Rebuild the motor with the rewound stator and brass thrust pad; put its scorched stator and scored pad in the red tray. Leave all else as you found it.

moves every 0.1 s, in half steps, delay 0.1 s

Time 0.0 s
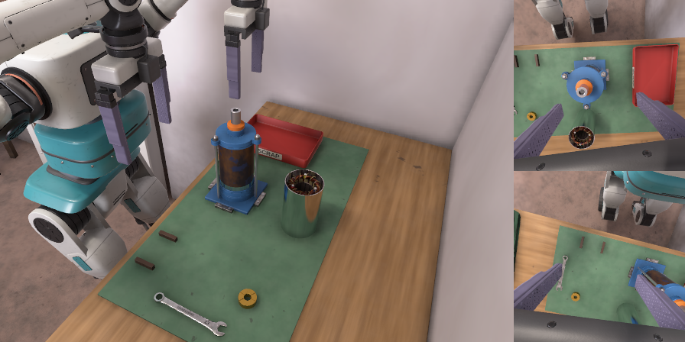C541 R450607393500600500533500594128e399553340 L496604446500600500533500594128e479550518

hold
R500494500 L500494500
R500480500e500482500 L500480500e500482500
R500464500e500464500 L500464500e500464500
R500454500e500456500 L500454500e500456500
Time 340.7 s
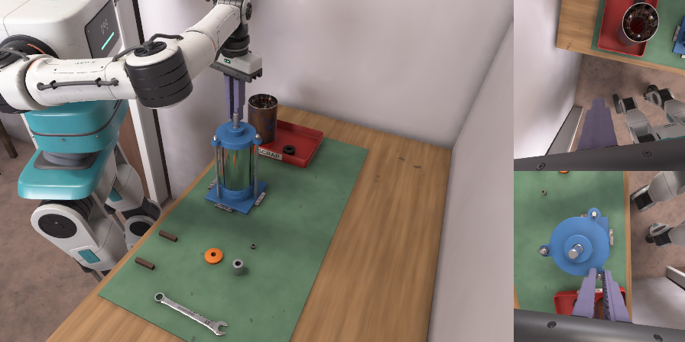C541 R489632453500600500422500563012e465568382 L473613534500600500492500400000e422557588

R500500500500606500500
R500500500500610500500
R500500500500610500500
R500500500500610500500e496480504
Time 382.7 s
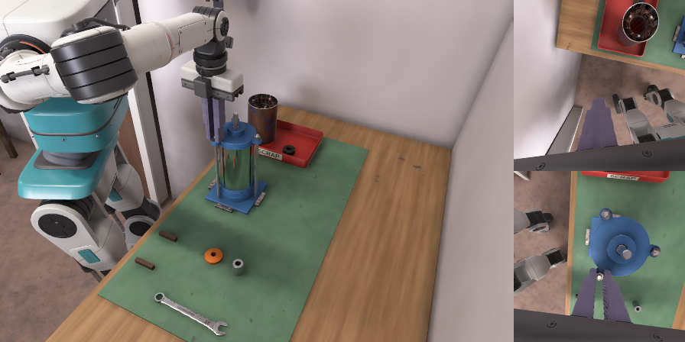C541 R478632430500600500583500445012e450554361 L473613534500600500492500400000e422557588

R500500500500608500500e494478508
R500500500500608500500
R500500500500610500500
R500500500500610500500e492476510
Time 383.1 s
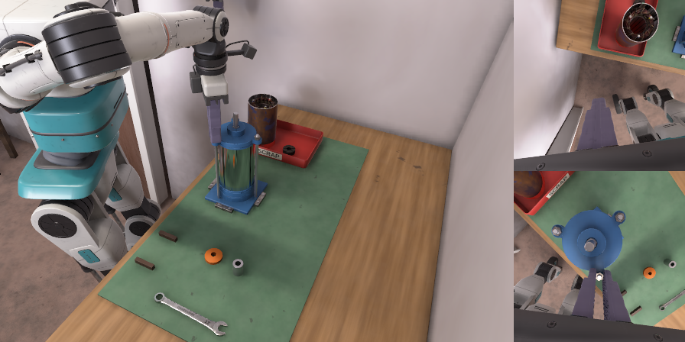C541 R478632430500600500515500401012e449549363 L473613534500600500492500400000e422557588

R500500500500610500500
R500500500500610500500
R500500500500610500500
R500500500500610500500e489472519
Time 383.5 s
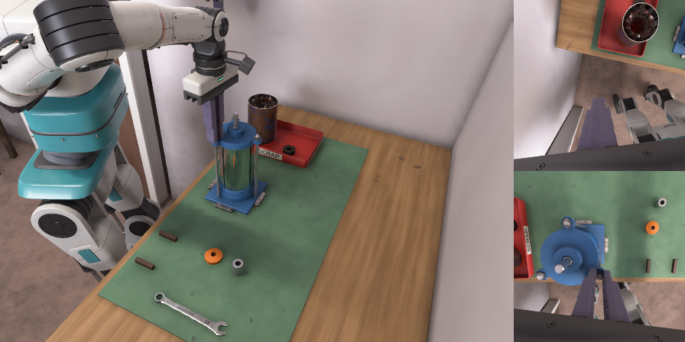C541 R478632430500600500436500423012e447544364 L473613534500600500492500400000e422557588

R500500500500602500510
R500500500500564500500
hold
hold
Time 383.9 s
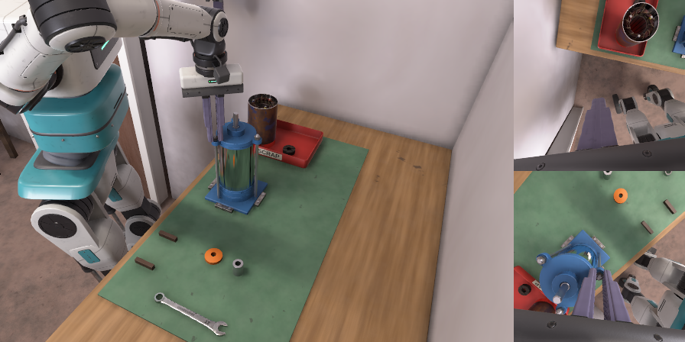C541 R478632430500600500402500481012e445539367 L473613534500600500492500400000e422557588

hold
hold
R500500500500456500500
R500500500500410500500
R502502500500396500500
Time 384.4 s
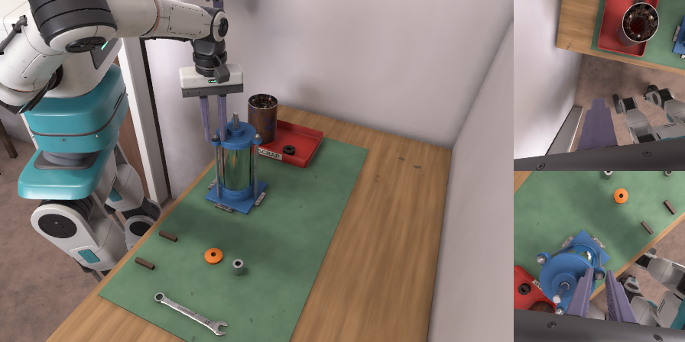C541 R478632430500600500405500469022e446540367 L473613534500600500492500400000e422557588

R502500500500396500500e510520492
R500500500500394500500
R500500500500394500500
R500500498500394500500
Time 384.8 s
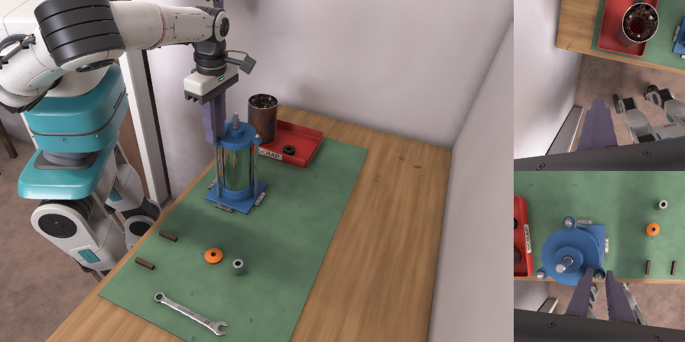C541 R478632430500600500456500410022e448546364 L473613534500600500492500400000e422557588

R500500500500394500500
R500500500500394500500e506516494
R500500500500394500500
R500500500500396500500
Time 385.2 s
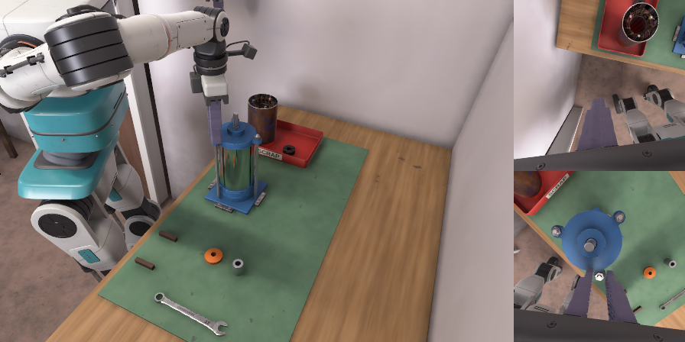C541 R478632430500600500535500406022e450551362 L473613534500600500492500400000e422557588

R500502500500396500500
R500500500500394500500e504514496
R500500500500394500500
R500500500500394500500
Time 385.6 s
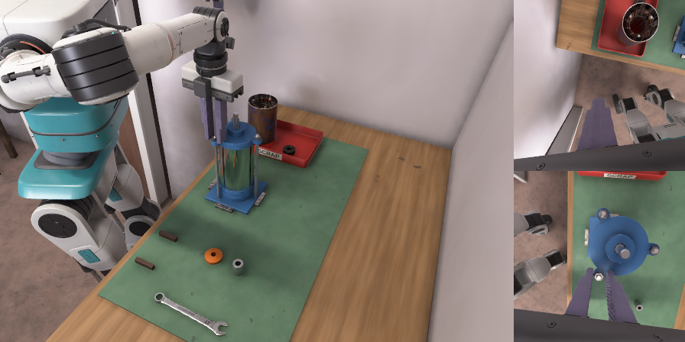C541 R478632430500600500592500460022e451555361 L473613534500600500492500400000e422557588

R500500500500394500500e504514498
R500500500500394500500
R500500502500396500500
R500500500500396502500
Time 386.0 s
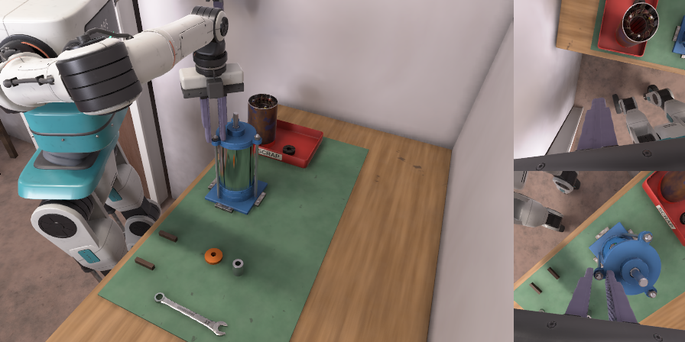C541 R478632430501600500592500538022e452558360 L473613534500600500492500400000e422557588

R500500498500394502500e504512500
R500500500500394500500
R498500500500394500500
R500500500500394500500e502510498
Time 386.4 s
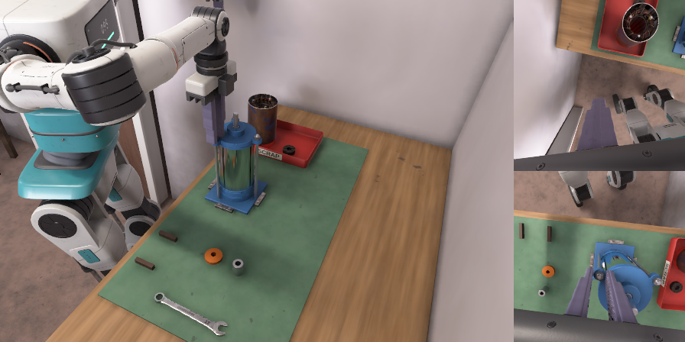C541 R478632430500600500537500593022e453562359 L473613534500600500492500400000e422557588

R502502500500396500500
R500500500500396500500
R500500500500402500500
R500500500500438500500
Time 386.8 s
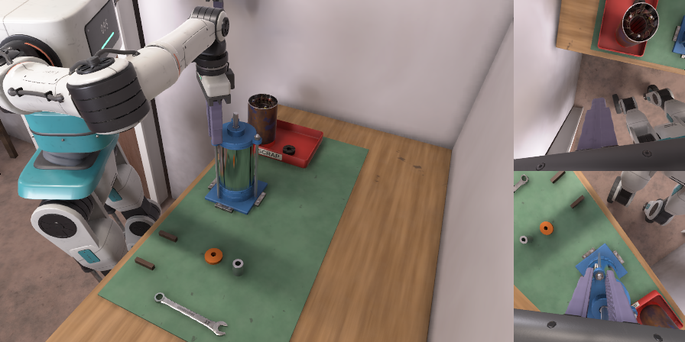C541 R478632430500600500459500591022e453565359 L473613534500600500492500400000e422557588

Re500496502
hold
R500500500500500498478
hold
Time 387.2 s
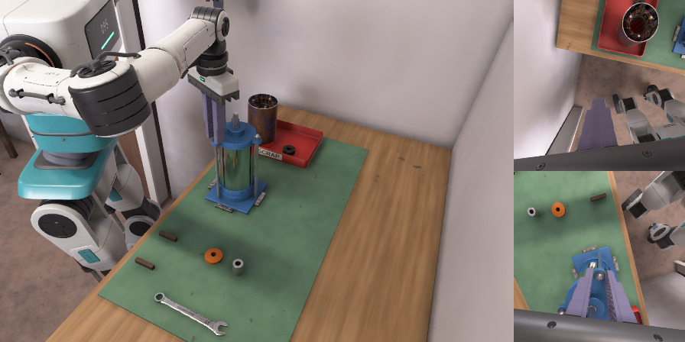C541 R478632430500600500436500576022e454565359 L473613534500600500492500400000e422557588

R500500500500500500500
hold
R500500500500508500500
R500500500500544500500
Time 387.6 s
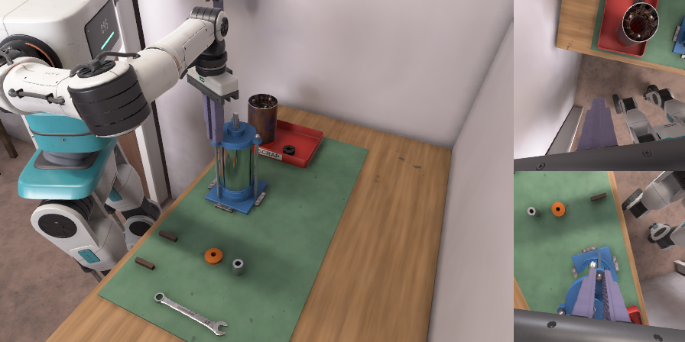C541 R478632430500600500435500576012e453565359 L473613534500600500492500400000e422557588

R500500500500584500500
R500500500500602500500e496484502
R500500500500606500500
R500500500500606500500
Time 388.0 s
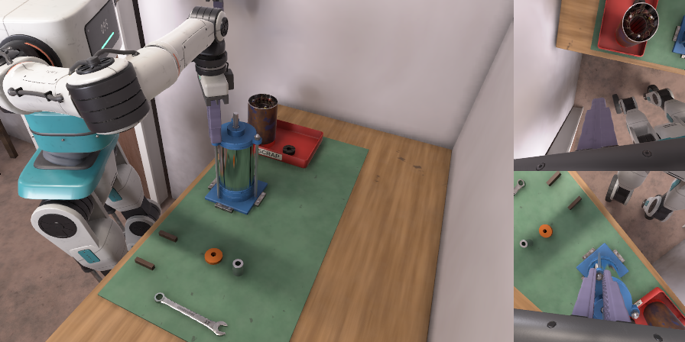C541 R478632430500600500483500599012e453564359 L473613534500600500492500400000e422557588

R500500500500606500500e498486504
R500500500500606500500
R500500500500606500500
R500500500500606500500e496484504
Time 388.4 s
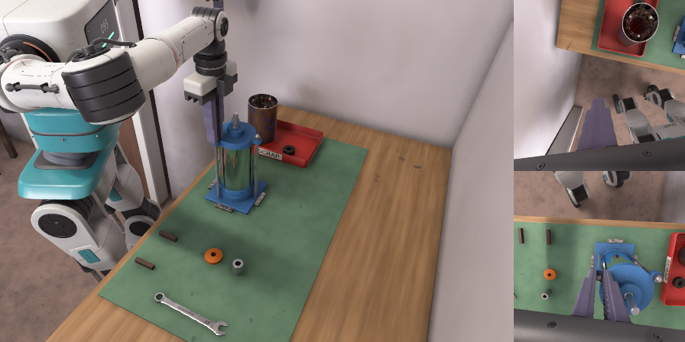C541 R478632430500600500560500580012e452561360 L473613534500600500492500400000e422557588

R500500500500604500500
R500500500500604500500
R500500500500606500500e494482502
R500500500500606500500
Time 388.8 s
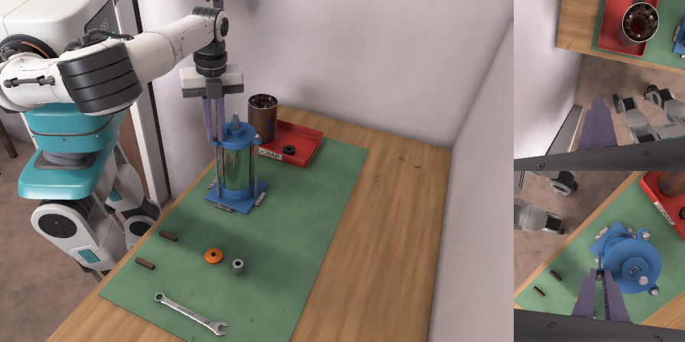C541 R478632430500600500599500513012e452558360 L473613534500600500492500400000e422557588

R500500500500606500500
R500500500500606500500e494480504
R500500500500606500500
R500500500500604500500
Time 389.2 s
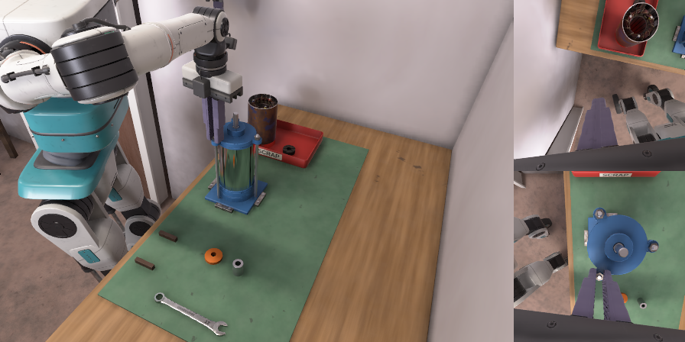C541 R478633430500600500578500437012e450554361 L473613534500600500492500400000e422557588

R500500500500604500500e492480506
R500500500500606500500
R500500500500606500500
R500500500500606500500
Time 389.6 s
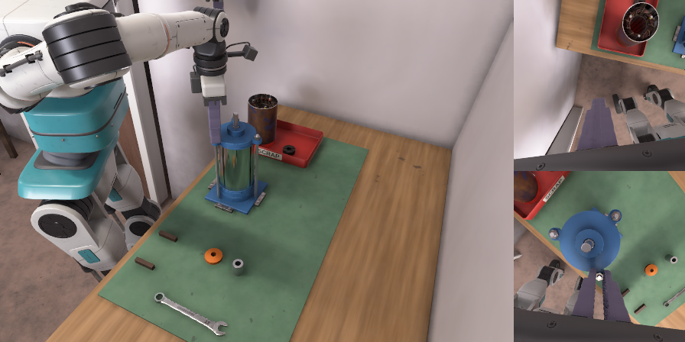C541 R478633430500600500509500400012e449549363 L473613534500600500492500400000e422557588

R500500500500606500500e493474512
R500500500500606500500
R500500500498606500500
R500500500498604500500
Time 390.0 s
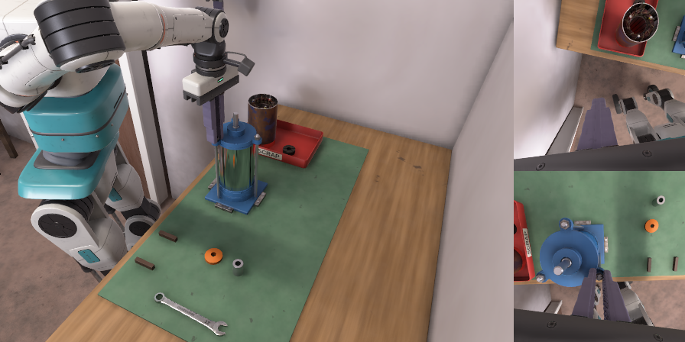C541 R478633430500600500434500425012e447545364 L473613534500600500492500400000e422557588

R500500500500598500500e491474516
R500500500500560500500
R500500500500522500500
hold
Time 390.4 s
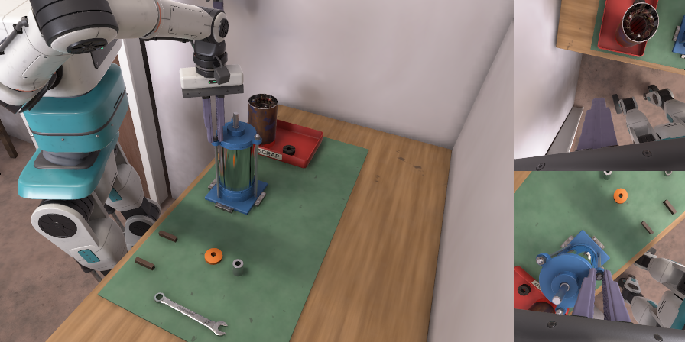C541 R478633430500600500402500480012e446540367 L473613534500600500492500400000e422557588

hold
R500500500500500500514
hold
hold
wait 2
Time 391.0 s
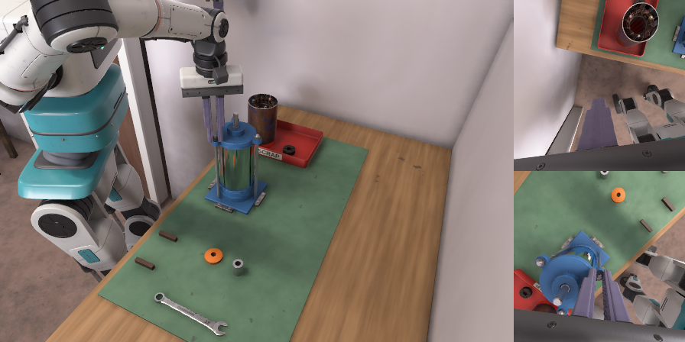C541 R478633430500600500402500482018e446540367 L473613534500600500492500400000e422557588

hold
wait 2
R500476500
R500456496500500500510
R497458476500492500500
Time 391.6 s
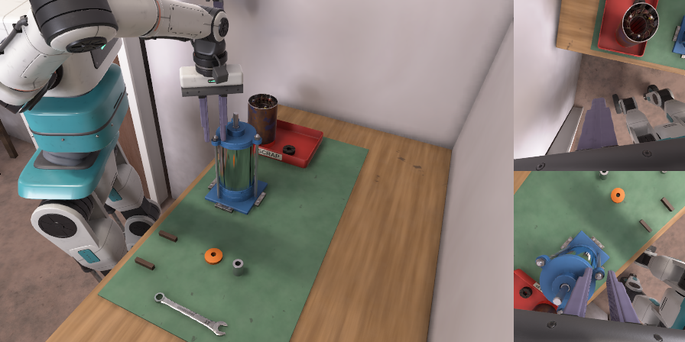C541 R478631430500600500402500482026e445539367 L473613534500600500492500400000e422557588

R494478452500484500500
R493512430500478500500
R492542416500472500500e475556425
R490556410500470500500e472572421
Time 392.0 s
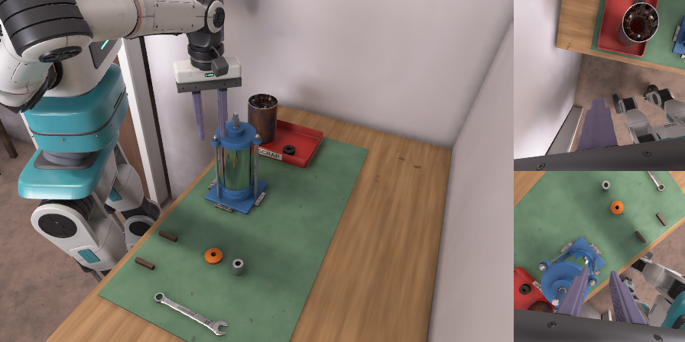C541 R477626420500600500404500472036e439541358 L473613534500600500492500400000e422557588

R490558408498470500500e465578424
R490558410498470500500e459584430
R490556410498472500500e451580438
R490556410498472500500
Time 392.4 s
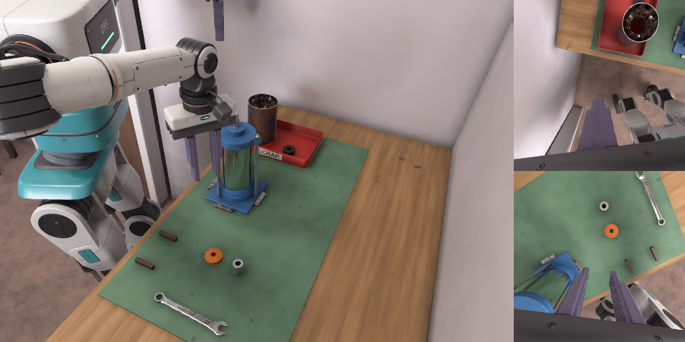C541 R475639401500600500413500450036e431559341 L473613534500600500492500400000e422557588

R490556410500470500500e440562457
R490556410500470500500e438560463
R490556410498470500500
R490556410498470500500
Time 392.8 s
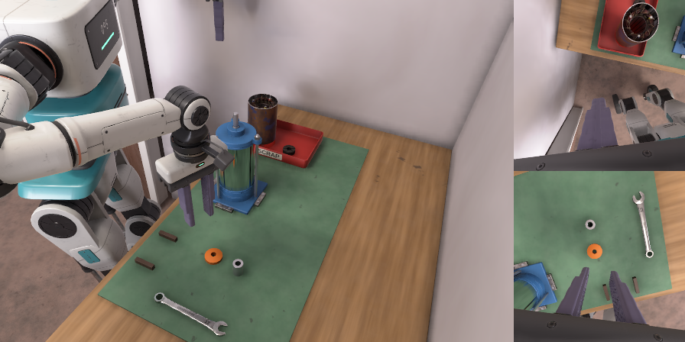C541 R473652380500600501426500432036e418573330 L473613534500600500492500400000e422557588

R490556410498472500500
R492556408498472498500
R492556412500470498500
R493550422500474500500
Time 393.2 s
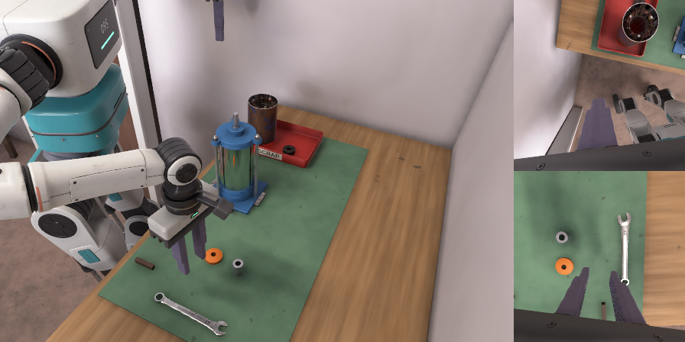C541 R471664360500600500443500418036e406581326 L473613534500600500492500400000e422557588

R493538436498478500500
R496522464
hold
R500500498
